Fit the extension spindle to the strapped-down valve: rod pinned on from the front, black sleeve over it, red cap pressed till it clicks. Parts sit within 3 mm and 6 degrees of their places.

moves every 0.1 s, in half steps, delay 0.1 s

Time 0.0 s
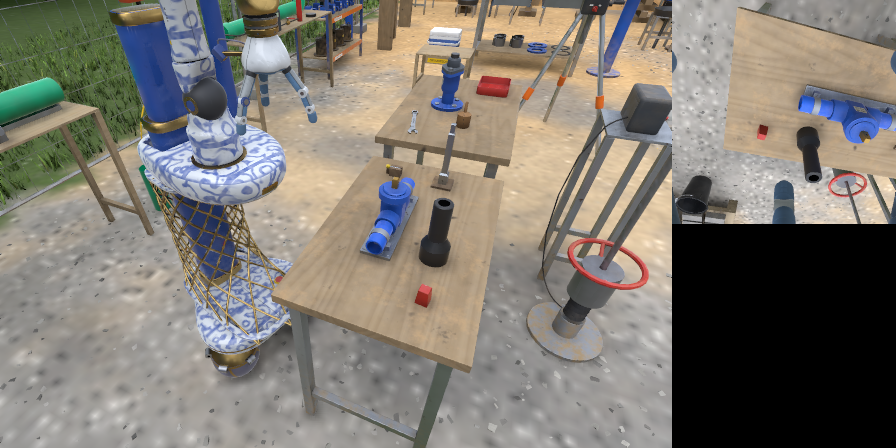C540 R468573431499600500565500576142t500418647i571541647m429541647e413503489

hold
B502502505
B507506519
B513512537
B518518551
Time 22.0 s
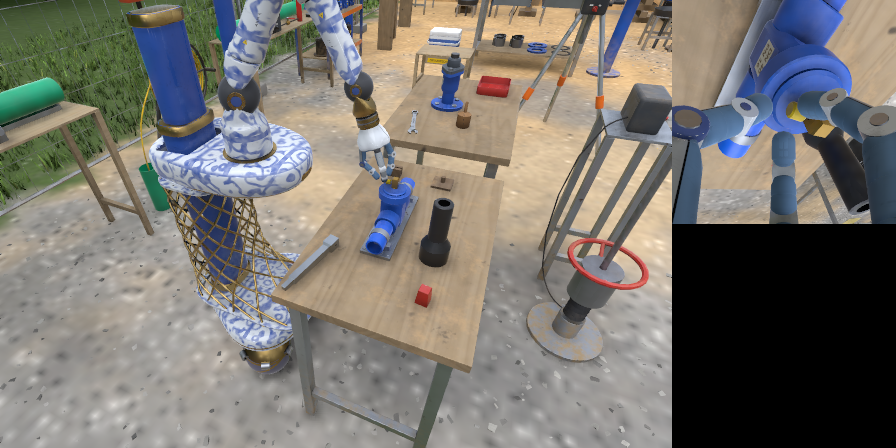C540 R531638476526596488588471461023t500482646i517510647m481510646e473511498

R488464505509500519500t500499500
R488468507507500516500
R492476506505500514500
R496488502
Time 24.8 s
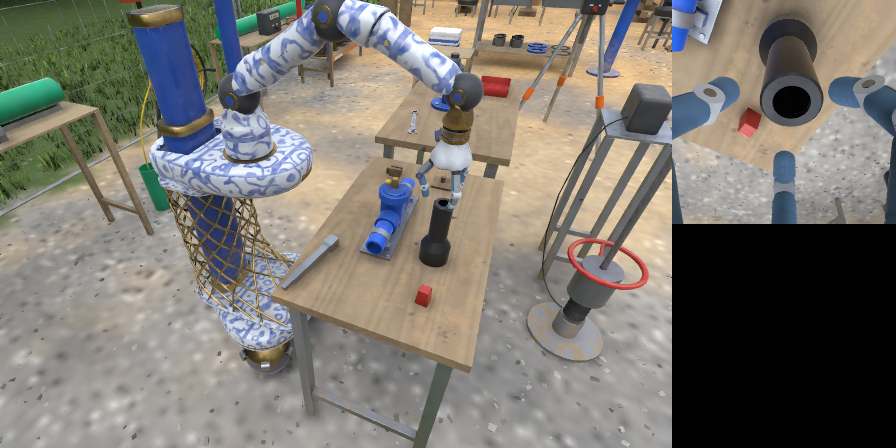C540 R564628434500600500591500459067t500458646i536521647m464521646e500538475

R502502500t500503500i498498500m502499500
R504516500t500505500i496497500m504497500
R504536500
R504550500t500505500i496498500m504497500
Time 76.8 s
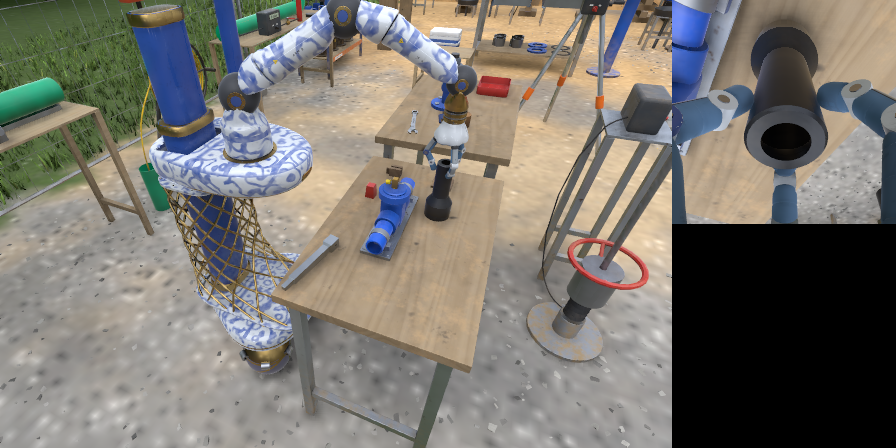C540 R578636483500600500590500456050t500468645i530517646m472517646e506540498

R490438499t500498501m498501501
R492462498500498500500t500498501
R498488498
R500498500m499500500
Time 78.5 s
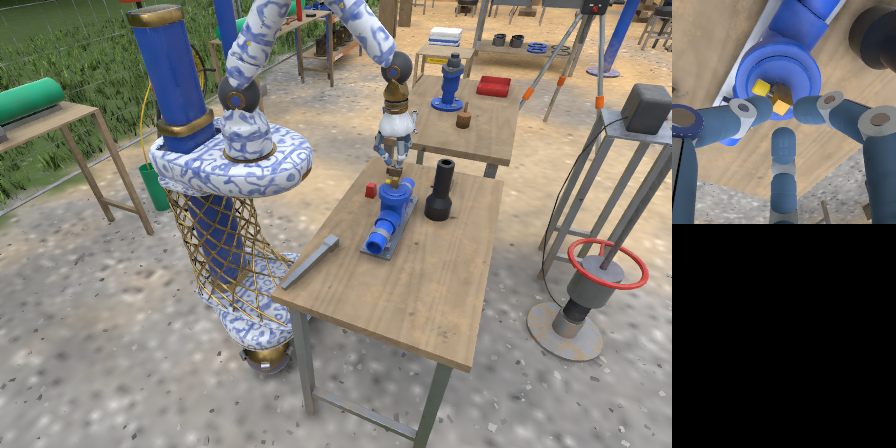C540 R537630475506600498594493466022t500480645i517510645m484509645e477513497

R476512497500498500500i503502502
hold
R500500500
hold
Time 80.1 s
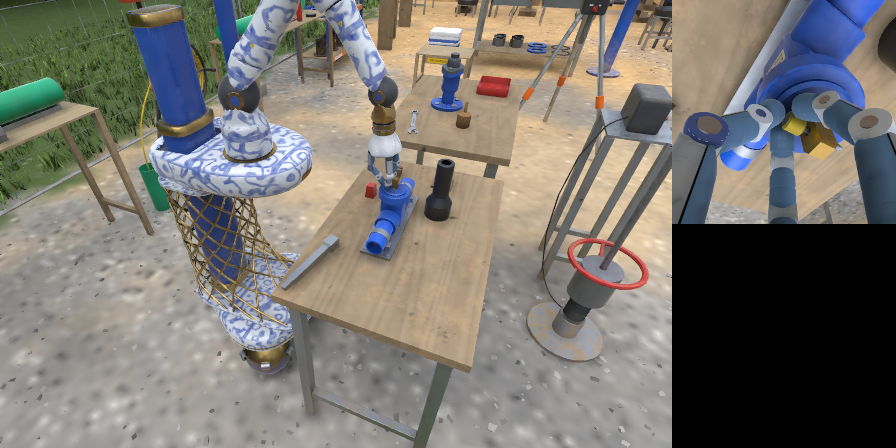C540 R534642475508600497593492465008t500493647i514507647m487506648e482517495

Rt500503497i490495496m510496495
Rt500504496i489494494m512495494
Ri490495495m511496495
R498500500t500502499i492498497m508498497
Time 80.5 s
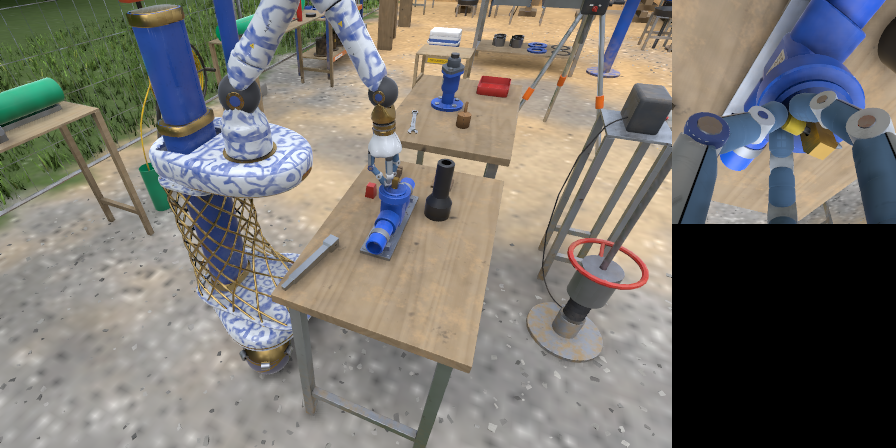C540 R534642475508600497593492465006t500494645i513505647m488504647e482517495

R492500504
R484498507
R477498511
R475500513
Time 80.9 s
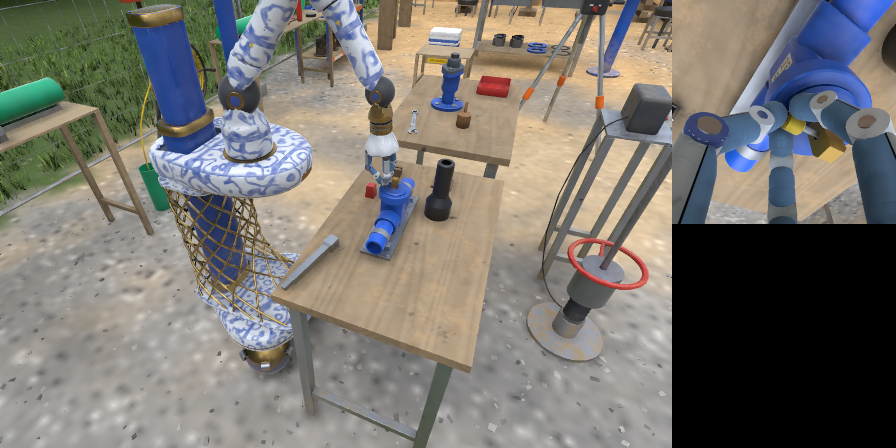C540 R531642476508600497593492465006t500494646i513506647m488505647e480515495

R469500514
R463498520t500502499
R458494534
R457492550
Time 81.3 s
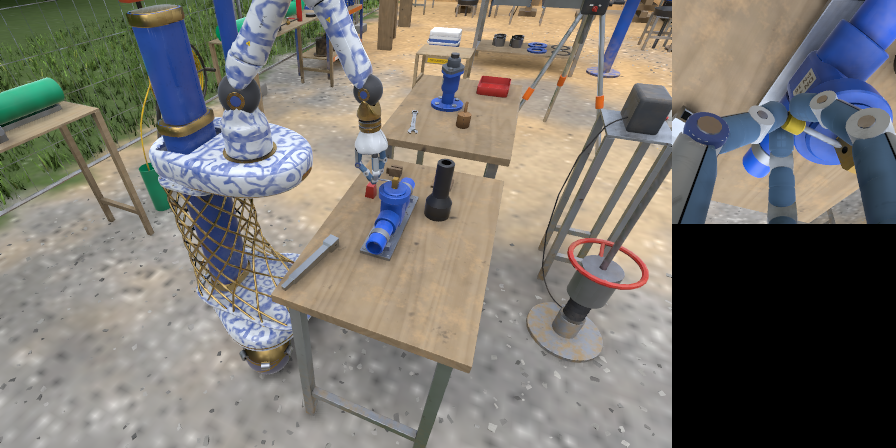C540 R524642480508600497593491465006t500494646i513506647m488505647e477513497

R466496572500500500500
R481502591
R500516600500500500500i492498496
R516528597
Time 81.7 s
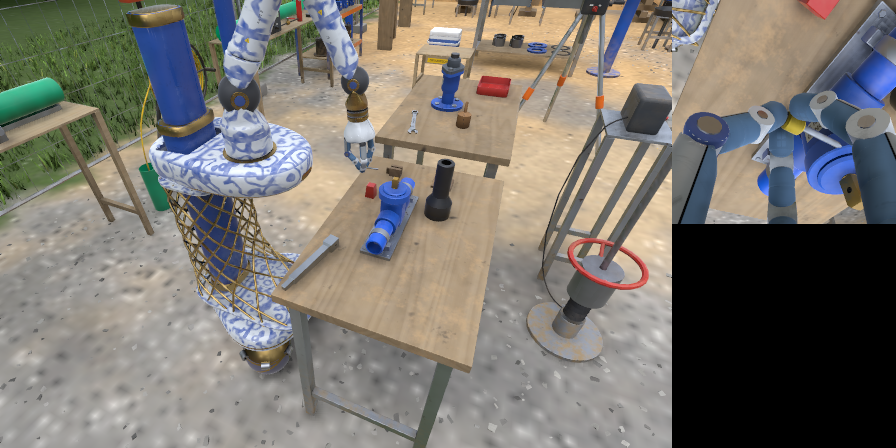C540 R518643499509600496593491465006t500494646i513506647m488505647e472511507

R529534592502500498500i491498496m508497496
R537538588i491497496m509497496
R543544583t500503499i490497496m510496495
R549546579500500498500i489497495m511496495
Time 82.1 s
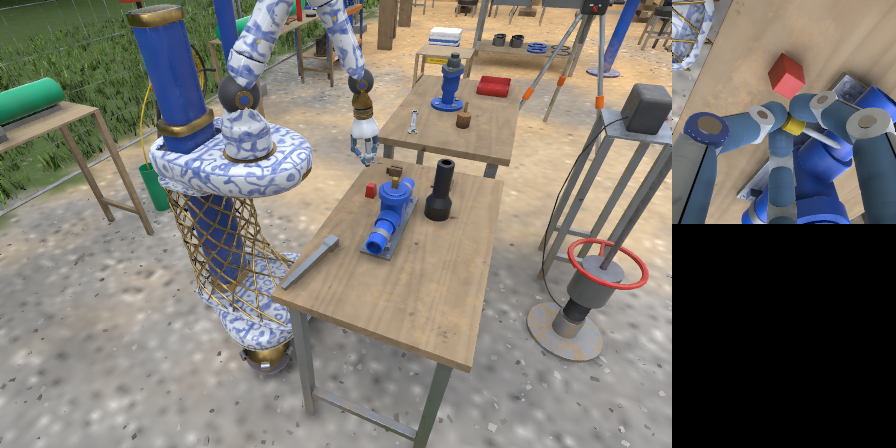C540 R526652519509600496593490465006t500494646i513506647m488504647e481519520

R551546577t500503498
R551546577
R552546573502498498500
R550546569
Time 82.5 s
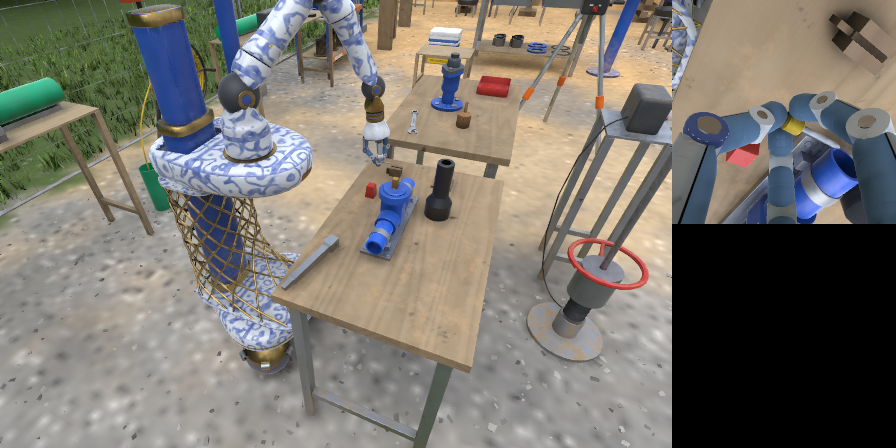C540 R536661534509599495593490465006t500494645i513505647m488504647e487528530

R543538557500500496500t500503499
R532526540
R517512521i490496495m511497495
Rt500502499i491497496m509498496
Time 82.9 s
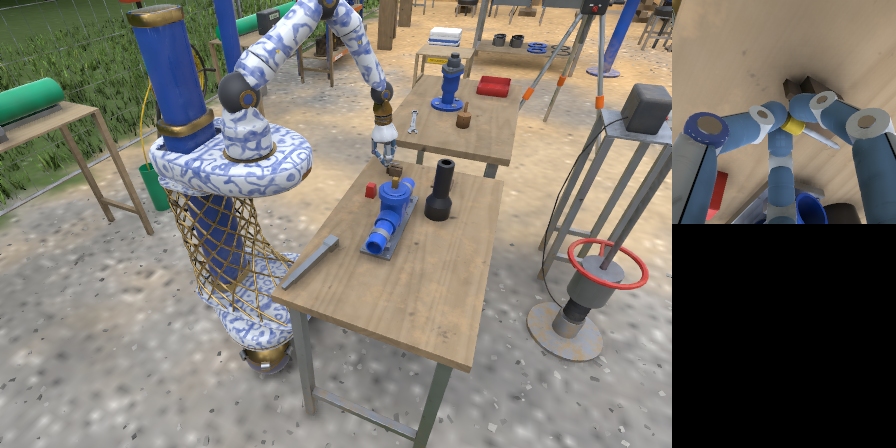C540 R544668545511599495593488466006t500494646i513505647m488504647e493540539

hold
Rt500501499i492498496m508499496
R500502498502500500500
R502508498506500508500
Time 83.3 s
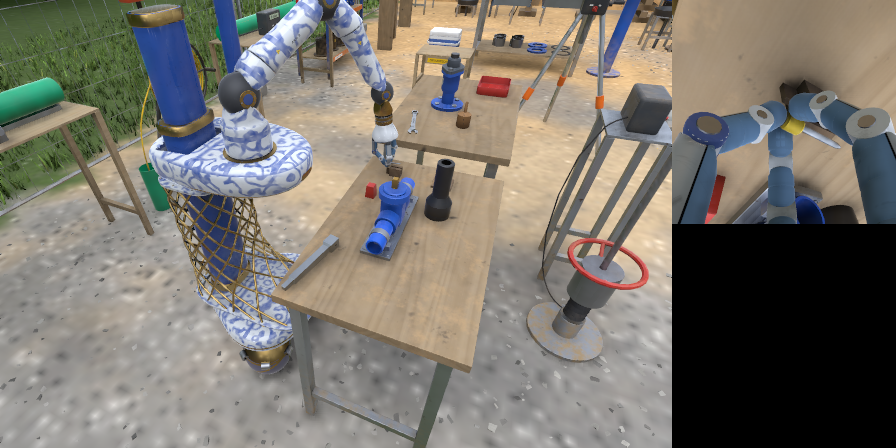C540 R544668545511599496593488466006t500493646i513505647m488504647e493539539

R504514498507502514500
R504514498505502510500i492498497
R500512498m508498497
R500510498
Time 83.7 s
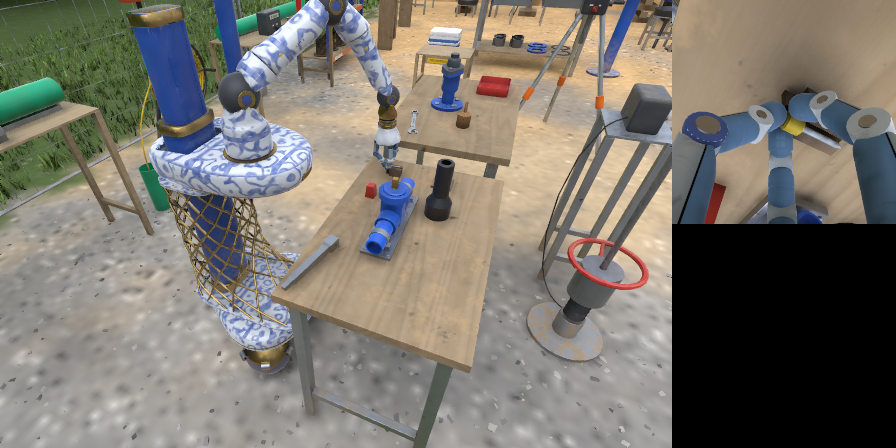C540 R545671545504600499593496464006t500493645i513505647m488504647e497542535

R500508500
R500506500
Ri491498496
Rt500502499m508498496
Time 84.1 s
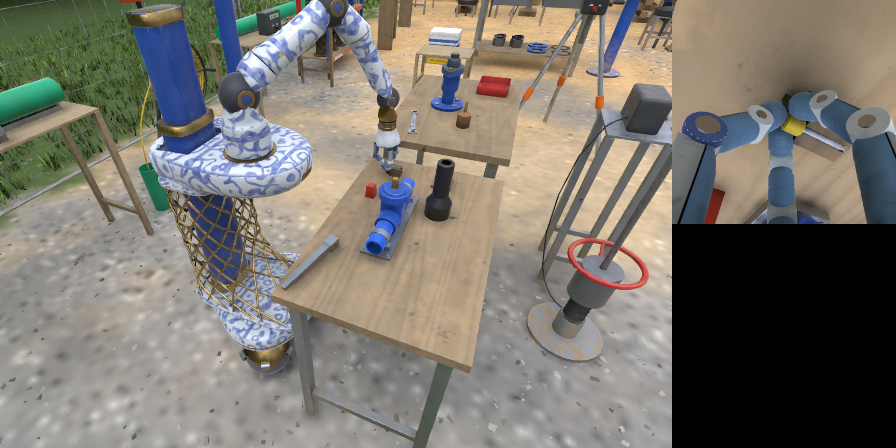C540 R545672545504600499593496465006t500493645i513505647m488504647e498543535

Rt500503499i489497495m509497496
Rt500502500i492498497m507498497
Rt500501500i497499499m502499499
Rt500499500i501500500m499500500
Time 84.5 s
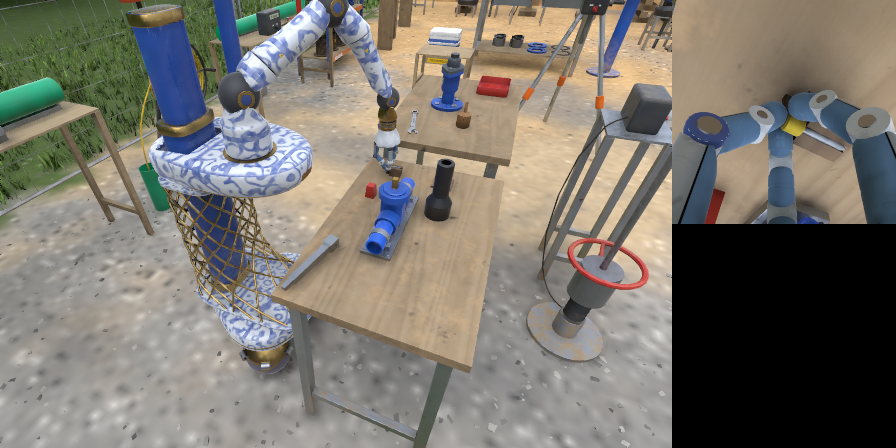C540 R545673545504600499593496465006t500493646i513505647m488504647e498543535

Rt500498500i501501500m499501500
Rt500497500i501501500m498502500
Rt500497500i502502500m498502500
Rt500492500i505504500m495503500
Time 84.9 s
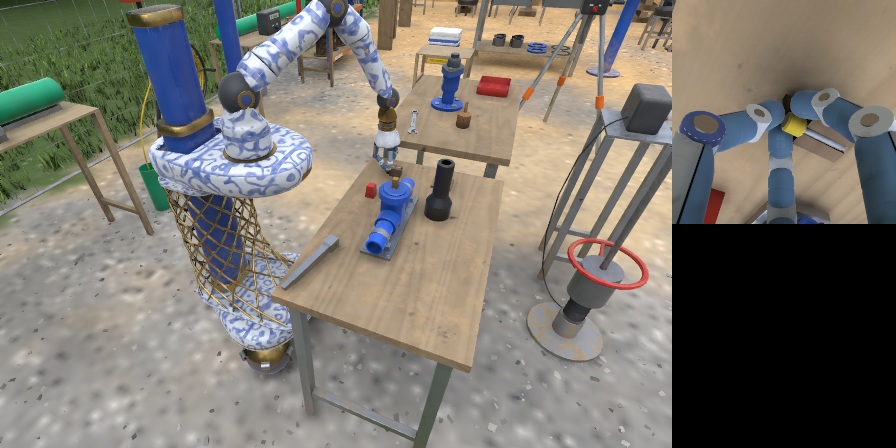C540 R545673545504600499593496465011t500490646i515506647m486505647e498543535

Rt500487500i509507499m492506500
Rt500482501i512509500m488509500
Rt500481501i516512500m486511500
Rt500482500i517513499m485510500
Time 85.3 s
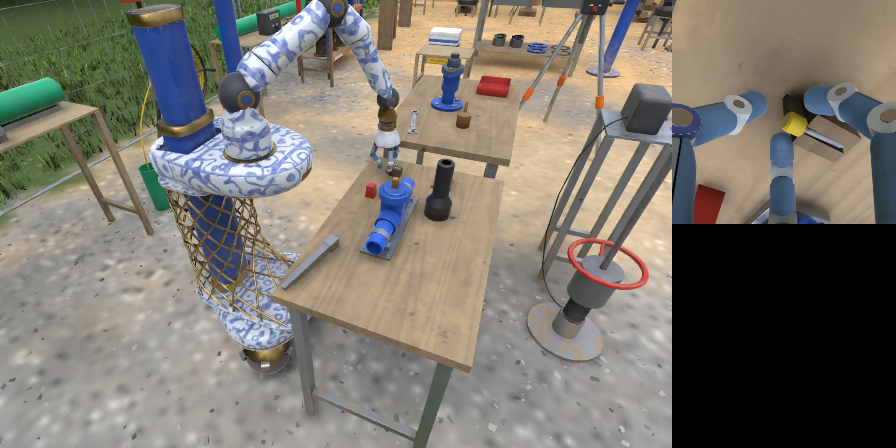C540 R545673545504600499593496465036t500475646i525513647m477512647e498543535

Rt500488500i509507500m490507500
Ri502501500
hold
hold
hold
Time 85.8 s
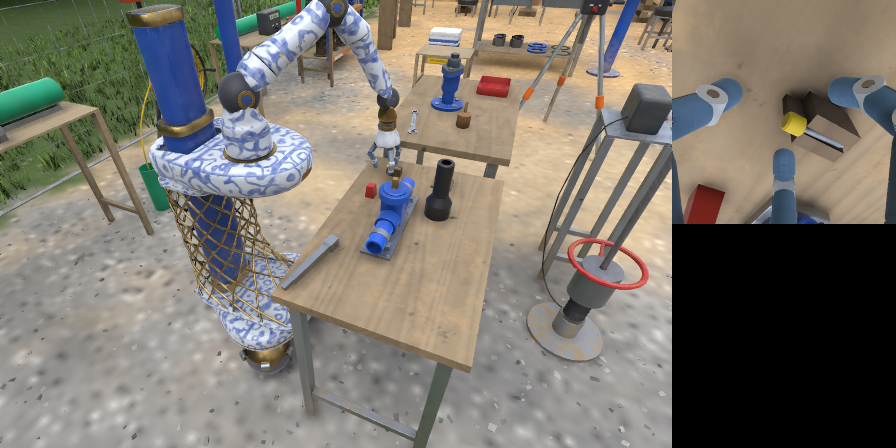C540 R545673545504600499593496465064t500460647i535520646m465520647e498543535

hold
R498498502
R496494502
R496486502
R494474502e484482507
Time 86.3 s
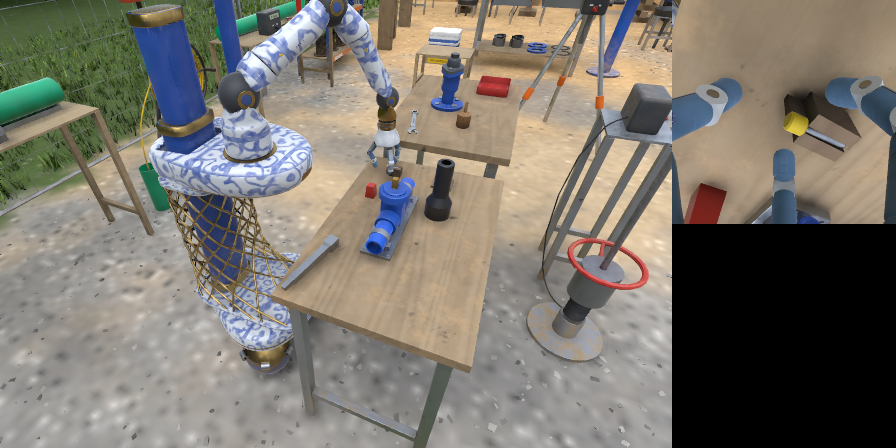C540 R544671546504600499593496465064t500460647i535520646m465520647e497542535

R494456502500502502500e476472505
R494444500500506502500
R494444494500518500500
R491450485498530500500
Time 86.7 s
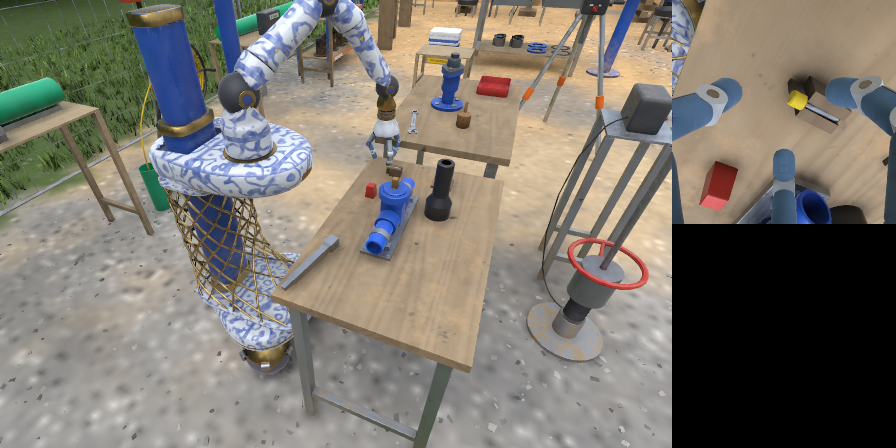C540 R543660545504600499591496458064t500460647i535520646m465520647e491535535

R487456477500536502500
R484462467500538502500
R480468461500538502500
R478474461500538500500
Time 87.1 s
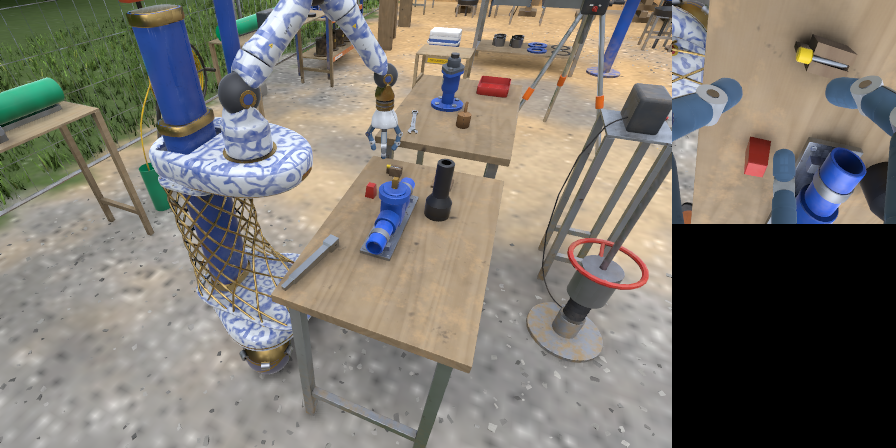C540 R540653540503600498578497437064t500460647i535520646m465520647e487529534

R477480457498536500500
R477484455498536502500
R477486455500538502500
R475488454500538502500
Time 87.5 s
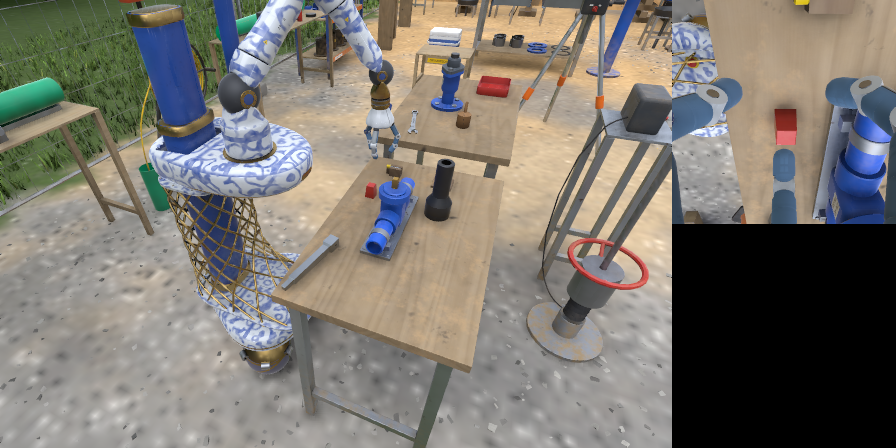C540 R534648529502600498553497415064t500460647i535520646m465520647e481523530

R473492454500536502500
R475494452500536500500
R475496452500538500500
R475498452500538502500
